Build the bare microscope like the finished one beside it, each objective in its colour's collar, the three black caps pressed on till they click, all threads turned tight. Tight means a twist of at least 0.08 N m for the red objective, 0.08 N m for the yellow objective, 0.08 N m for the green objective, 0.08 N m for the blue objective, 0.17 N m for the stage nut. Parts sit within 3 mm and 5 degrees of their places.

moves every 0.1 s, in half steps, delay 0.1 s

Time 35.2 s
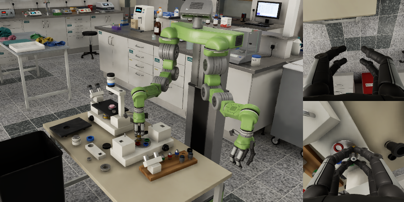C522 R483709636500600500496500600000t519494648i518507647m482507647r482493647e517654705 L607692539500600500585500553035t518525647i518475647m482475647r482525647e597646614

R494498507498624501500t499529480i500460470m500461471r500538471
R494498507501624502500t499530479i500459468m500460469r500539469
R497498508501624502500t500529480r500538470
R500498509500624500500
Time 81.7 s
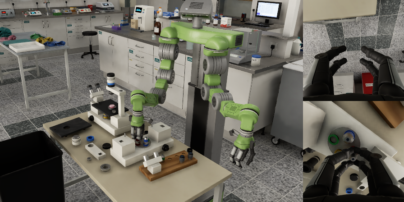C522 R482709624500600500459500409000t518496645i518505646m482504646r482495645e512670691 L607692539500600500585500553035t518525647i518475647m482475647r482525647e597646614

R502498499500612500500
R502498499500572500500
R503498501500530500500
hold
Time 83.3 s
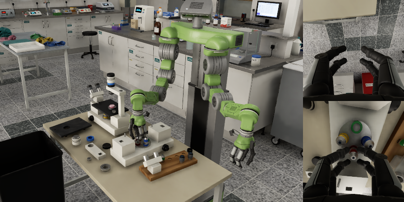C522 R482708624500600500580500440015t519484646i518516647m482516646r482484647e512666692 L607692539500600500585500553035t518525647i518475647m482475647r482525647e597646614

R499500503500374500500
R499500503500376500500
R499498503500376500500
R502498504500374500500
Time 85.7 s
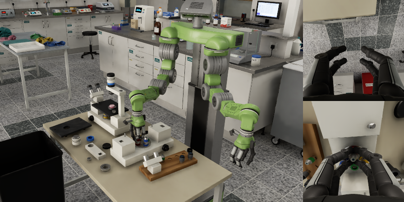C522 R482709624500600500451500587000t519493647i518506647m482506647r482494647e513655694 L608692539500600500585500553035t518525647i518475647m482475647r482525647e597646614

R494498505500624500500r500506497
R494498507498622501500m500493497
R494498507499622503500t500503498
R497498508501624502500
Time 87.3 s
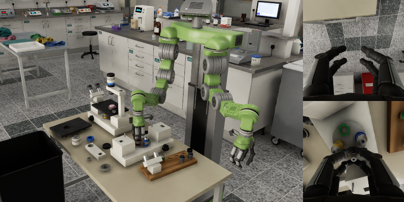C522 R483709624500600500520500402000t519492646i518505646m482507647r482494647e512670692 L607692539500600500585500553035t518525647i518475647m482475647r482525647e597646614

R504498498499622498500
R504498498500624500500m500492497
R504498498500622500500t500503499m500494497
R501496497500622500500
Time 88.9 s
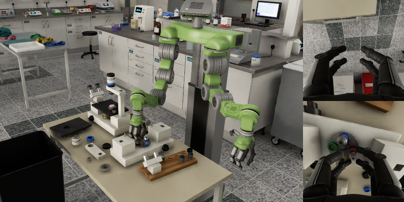C522 R482708624500600500444500417017t519483647i518516647m482515647r482485647e511672690 L608692539500600500585500553035t518525647i518475647m482475647r482525647e597646614

R501498502500380500500i500501500r500499500
R502500504499382498500t500501500
R501498502500382500500i500499500r500501500
R499498503500382500500m500499500
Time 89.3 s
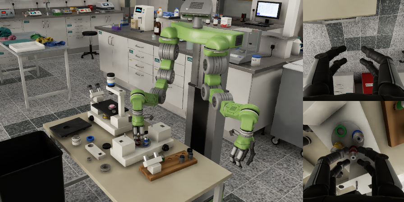C522 R482708624500600500525500403019t519483646i518518647m482517647r482483647e512670691 L607692539500600500585500553035t518525647i518475647m482475647r482525647e597646614

R501498502500380500500
R500498504500380500500t500501500
R502498504500382500500
R500500504500382500500
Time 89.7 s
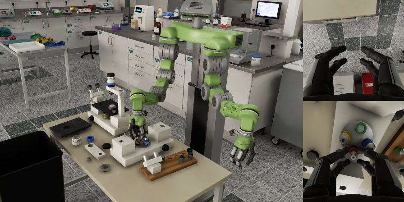C522 R482708624500600500589500455017t519484646i518517647m482516647r482483647e512667692 L607692539500600500585500553035t518525647i518475647m482475647r482525647e597646614

R501498502499382498500
R501498502499380498500
R501498502498380501500
R499500503498382501500
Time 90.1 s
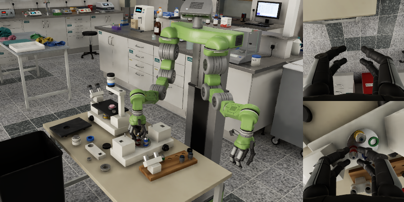C522 R482708624501600500593499537017t519484646i518517647m482516647r482483647e512664692 L607692539500600500585500553035t518525647i518475647m482475647r482525647e597646614

R499498503500382500500
R501498502500382500500
R502498504500382500500
R502498504498380501500
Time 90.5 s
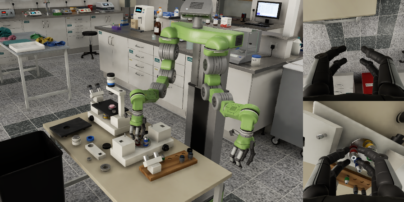C522 R482708624500600500535499594017t519484646i518517647m482516647r482483647e512661693 L607692539500600500585500553035t518525647i518475647m482475647r482525647e597646614

R501498502498380501500
R501500502500382500500
R499498503500382500500t500504500i500495500m500495500r500505500
R500500504499382498500
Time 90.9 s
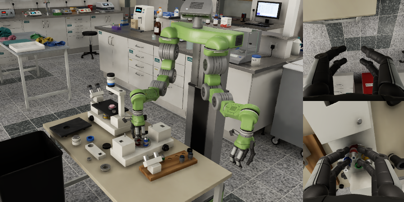C522 R482708624500600500453500588016t519484646i518517647m482516647r482484647e513657694 L607692539500600500585500553035t518525647i518475647m482475647r482525647e597646614

R500500504499382498500t500504500i500495500m500495500r500505500
R501502502500382500500t500504500i500495500m500495500r500505500
R501502502500406500500t500504500i500495500m500495500r500505500
R501502502500452500500t500504500i500494500m500495500r500506500
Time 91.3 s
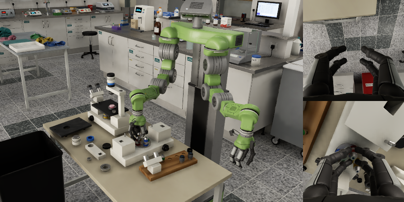C522 R482709624500600500403500525004t519490646i518510647m482510647r482490647e513654694 L607692539500600500585500553035t518525647i518475647m482475647r482525647e597646614

R498500501498512501500t500504500i500495500m500495500r500505500
R497498499498570501500i500498499m500498499r500502499
R497498499500608500500t500506497i500490495m500490495r500510495
R495498498500620500500t500508496i500487494m500486494r500513494
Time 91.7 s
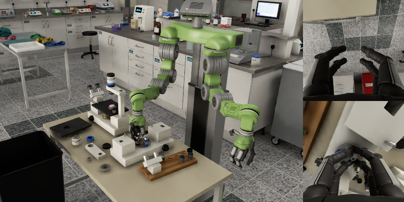C522 R482709624500600500410500543000t519493647i518507647m482507647r482494647e513654694 L607692539500600500585500553035t518525647i518475647m482475647r482525647e597646614

R493498499500622500500t500503499i500494498m500493498r500506498
R494496501500624500500i500494498
R493498503499624503500t500503499
R494498505499624503500
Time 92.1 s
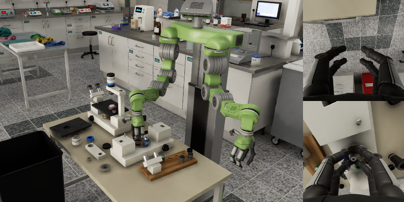C522 R482709624501600500474500596000t519493647i518506647m482507647r482494647e512658693 L608692539500600500585500553035t518525647i518475647m482475647r482525647e597646614

R494498507501624502500t500503498i500495497m500494497
R495498509500624500500
R497498508500622500500i500495498
R497498508501624502500r500505497
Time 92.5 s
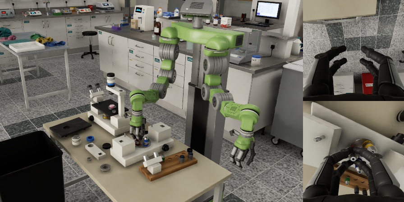C522 R482709624501600500556500583000t519493646i518506646m482507647r482494647e512662693 L608692539500600500585500553035t518525647i518475647m482475647r482525647e597646614

R499498507501624502500
R501498508500624500500i500495498
R501498508500624500500t500502499
R502498505500624500500
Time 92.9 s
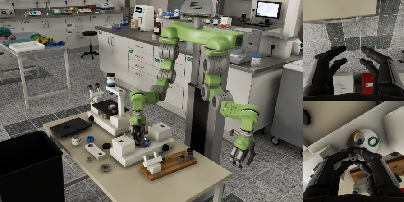C522 R482709624500600500598500522000t519493646i518506647m482507647r482494647e512666693 L607692539500600500585500553035t518525647i518475647m482475647r482525647e597646614

R502498505500624500500
R505498506500624500500r500505498
R506498504502624499500i500496498
R507498501502624499500
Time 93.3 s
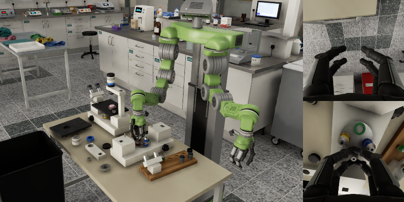C522 R482709624500600500573500432000t519493646i518505646m482507647r482494646e512669693 L607692539500600500585500553035t518525647i518475647m482475647r482525647e597646614

R507498501500622500500
R506498499500622500500
R505498498499622498500
R504498498499624498500
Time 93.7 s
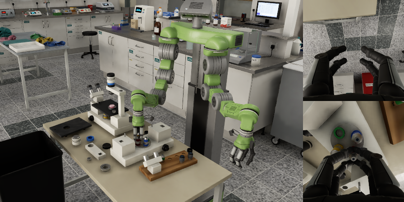C522 R483709624500600500496500400000t519493646i518505646m482507647r482494647e512672691 L607692539500600500585500553035t518525647i518475647m482475647r482525647e597646614

R504498498500624500500
R503498497500624500500
R501498497500622500500
R501498497497624499500
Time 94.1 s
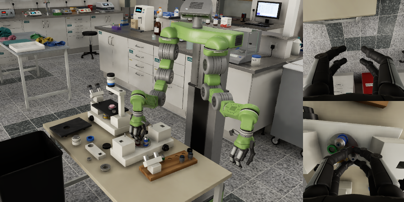C522 R482709623500600501421500438000t519493646i518505646m482507647r482494647e511673689 L607692539500600500585500553035t518525647i518475647m482475647r482525647e597646614

R501496497498598501500
R501496497500552500500
Re503486501
Re500486504
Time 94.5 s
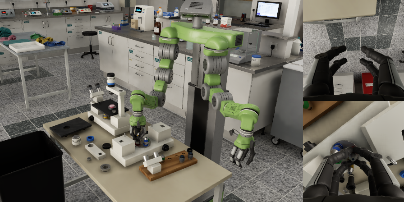C522 R482709623500600501401500489000t519493646i518505646m482507647r482494646e511674689 L607692539500600500585500553035t518525647i518475647m482475647r482525647e597646614

Rm500495498
hold
R502496499497474499500t500501499i500498499m500496498r500503498
R502494504497428499500t500496500i500504500m500502499r500497499
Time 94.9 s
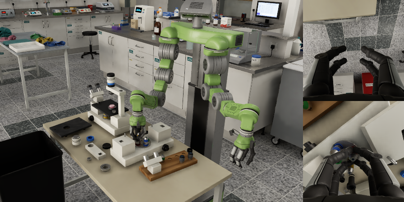C522 R482709623500600501401500488000t519493646i518505646m482507647r482494647e511674689 L607692539500600500585500553035t518525647i518475647m482475647r482525647e597646614

R501494506497392499500t500491500i500510500m500509500r500491500
R501494506500380500500t500490500i500512500m500511500r500491500
R500496504500378500500t500494500r500492500
R502498504500380500500i500504500r500496500
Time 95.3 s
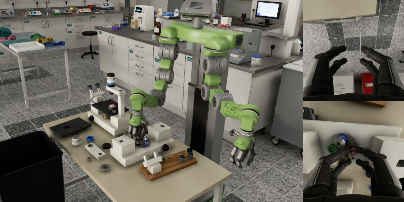C522 R482709624500600500435500424016t519483646i518515646m482515646r482485646e511673690 L608692539500600500585500553035t518525647i518475647m482475647r482525647e597646614

R502498504500378500500m500501500r500499500
R501498502500378500500t500501500
R501498502500378500500
R499500503499380498500i500499500r500501500
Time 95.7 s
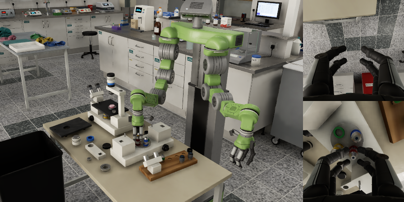C522 R482708624500600500516500401018t519483646i518517646m482517646r482483646e512671691 L607692539500600500585500553035t518525647i518475647m482475647r482525647e597646614

R501498502499380498500
R499498503500378500500
R502498504498378501500
R502500504498378501500
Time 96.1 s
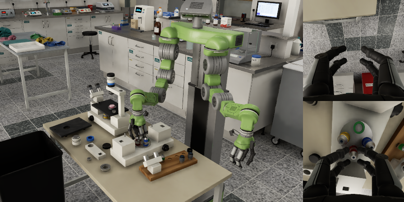C522 R482708624500600500585500448017t519483646i518516646m482517646r482484646e512668691 L607692539500600500585500553035t518525647i518475647m482475647r482525647e597646614

R501500502500378500500
R499498503500380500500
R501498502500380500500
R499498503500378500500
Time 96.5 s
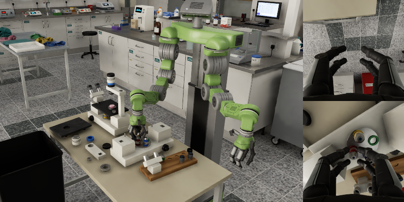C522 R482709624500600500595500530017t519483646i518516646m482517646r482484646e512665692 L607692539500600500585500553035t518525647i518475647m482475647r482525647e597646614

R502500504500378500500t500504500i500496500m500496500r500504500
R502498504498380501500
R501500502498380501500t500504500i500496500r500504500
R499502503500378500500t500504500i500496500m500496500r500504500
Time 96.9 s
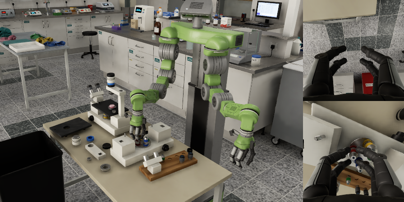C522 R482709624500600500539500592010t519487646i518513646m482513646r482487646e513662693 L607692539500600500585500553035t518525647i518475647m482475647r482525647e597646614

R499502503500404500500i500496500m500496500r500504500
R501502502499450498500t500504500i500496500m500496500r500504500
R499500503500512500500t500504500i500496500m500496500r500505500
R495498504500572500500t500504500i500496500m500496500r500505500
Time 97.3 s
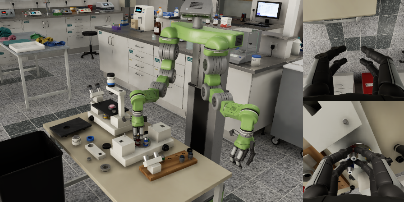C522 R482709624501600500487500599001t519491646i518509646m482509646r482491646e513660693 L607692539500600500585500553035t518525647i518475647m482475647r482525647e597646614

R496498506498608501500t500504500i500496500m500496500
R494498507498620501500t500503499i500494498m500494498r500506498
R495498509500624500500t500513494i500480490m500480490r500519490
R497498508500624500500t500508496i500487494m500487494r500512494
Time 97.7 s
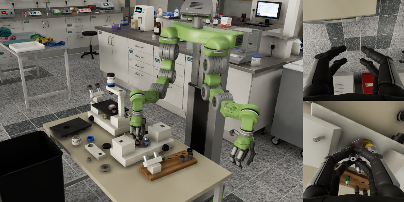C522 R482709624501600500557500582000t519494646i518506647m482507647r482494647e512663694 L608692539500600500585500553035t518525647i518475647m482475647r482525647e597646614

R499498507501624502500t500503499i500495498m500495498r500505498
R499498507501624502500i500496498
R501498508500624500500t500502499
R503500507500624500500
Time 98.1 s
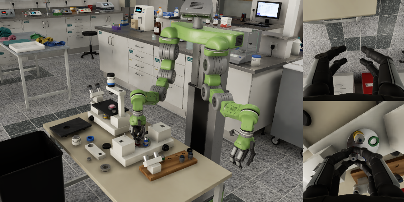C522 R482709624500600500600500510000t519494647i518506647m482507647r482494647e512666693 L607692539500600500585500553035t518525647i518475647m482475647r482525647e597646614

R504500505502624499500
R504500505502624499500
R506498504500624500500
R508498503500624500500
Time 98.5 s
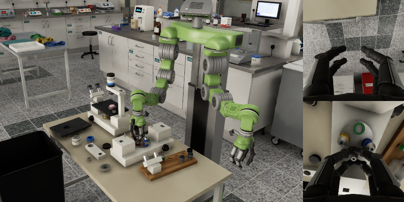C522 R483709624500600500571500430000t519494647i518506646m482508647r482495647e512669692 L607692539500600500585500553035t518525647i518475647m482475647r482525647e597646614

R507500501500624500500i500496498m500494497r500504498
R509500500499624498500r500503498
R508498499499624498500
R506498499499624498500m500494497
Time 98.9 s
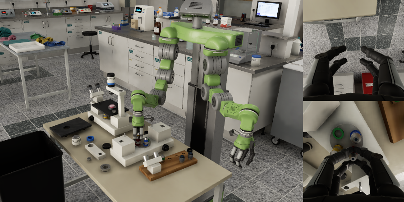C522 R483709624500600500503500400000t519494647i518506646m482509647r482497646e512672691 L607692539500600500585500553035t518525647i518475647m482475647r482525647e597646614

R505498498500624500500r500501499
R505498498500624500500m500494498
R505498498499614498500m500494498r500500499
R505498498499596498500
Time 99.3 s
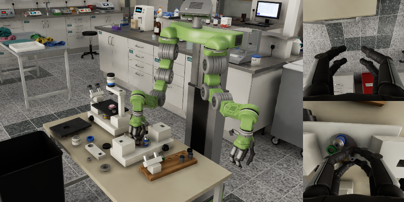C522 R482709623499600500419500441000t519494647i518506646m482510647r482499644e511674689 L607692539500600500585500553035t518525647i518475647m482475647r482525647e597646614

R505498498499584498500t500502498m500493497r500498500
R505496496499568498500m500493497r500497501
R507494497499538498500m500493497
R509494496r500495502
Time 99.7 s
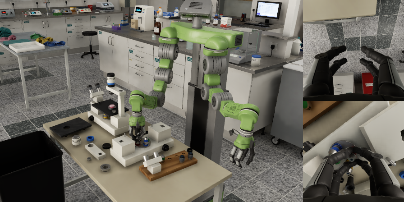C522 R481710623500600501400500491000t519493646i518506646m482512648r482502642e511674689 L607692540500600500585500553035t518525647i518475647m482475647r482525647e597646614

R509496496498502501500m500493497
Rr500494502
Re502484499
Rm500493497
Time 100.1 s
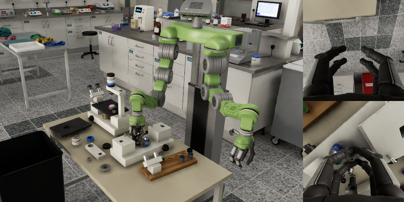C522 R481710623500600500400500493000t519493646i518506646m482512647r482502641e511675689 L607692540500600500585500553035t518525647i518475647m482475647r482525647e597646614

hold
Rt500502499i500497498m500494497r500493503
Rt500497500i500502500m500499499r500487504
Rt500491501i500509501m500506500r500480505
Rt500489501i500512501m500509500r500477505
R508496494t500493501i500509501m500507500r500476507
Rt500497500m500503500r500475508
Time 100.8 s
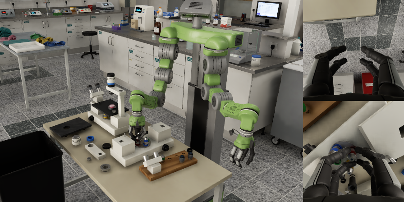C522 R481709623499600500400500493012t519485647i518513647m482517647r482499640e511675689 L607692540500600500585500553035t518525647i518475647m482475647r482525647e597646614

Ri500501500r500473509
Rm500499500r500471510
Rt500501500m500498500r500469510
Rr500467510
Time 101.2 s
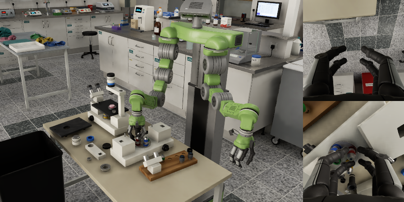C522 R481709623499600500400499493019t519482647i518517647m482520647r482496641e511674689 L607692540500600500585500553035t518525647i518475647m482475647r482525647e597646614

Rr500465510
Rm500499500r500463509
Rr500461509
R513492494m500499500r500460508
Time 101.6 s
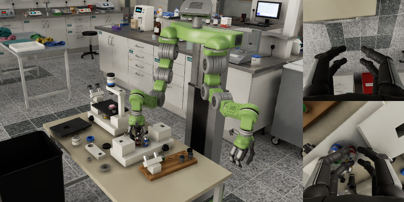C522 R480709623499600500400499493017t519483647i518517647m482518647r482494643e510674688 L607692540500600500585500553035t518525647i518475647m482475647r482525647e597646614

R515476493r500458508
R515464493i500499500m500499500r500460506
R508452499500484500500r500508498
R512442501499456498500r500525496
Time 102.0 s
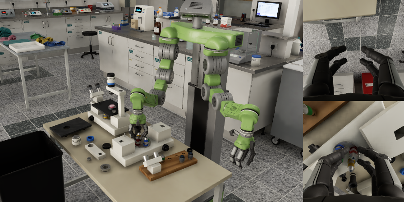C522 R483705621500600500400500492017t519483647i518517647m482517647r482456651e511670688 L608693539500600500585500553035t518525647i518475647m482475647r482525647e597646614

R525440497499432498500r500526496
R541444488500420500500
R556456477500416500500i500501500
R564470471500414500500
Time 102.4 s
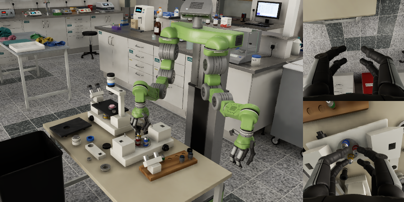C522 R487694620500600500412500453017t519483647i518516647m482517647r482481647e513659687 L607692540500600500585500553035t518525647i518475647m482475647r482525647e597646614

R567486470500414500500
R567500470499416498500
R565512469499416498500
R562524468497416499500
